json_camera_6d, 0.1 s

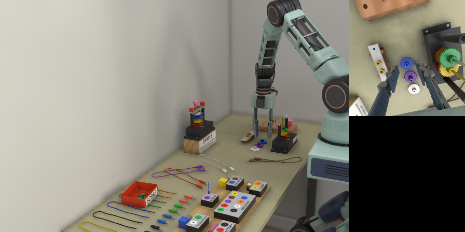R 388 73 1807, 5 95 31, 86 12 -50, 46. Base. Camera 1358, -5 -95 -31
{"arm": {"position": [0.388, 0.073, 1.807], "rotation": [0.510, -0.294, 0.808, 0.859, 0.122, -0.498], "gripper": 0.046}, "base": [0.000, 0.000, 0.000]}

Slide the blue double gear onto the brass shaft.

{"arm": {"position": [0.389, 0.088, 1.812], "rotation": [0.511, -0.294, 0.808, 0.858, 0.123, -0.498], "gripper": 0.046}, "base": [0.000, 0.000, 0.000]}
